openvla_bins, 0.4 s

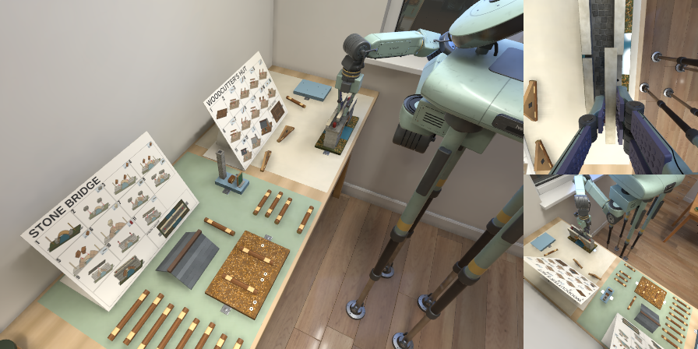R 312 -251 1248, 0 68 73, 89 34 -31, 12. Base. Camera 887, 0 -69 -72

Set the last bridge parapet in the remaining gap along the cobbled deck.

130 140 128 128 128 128 0 128 128 128
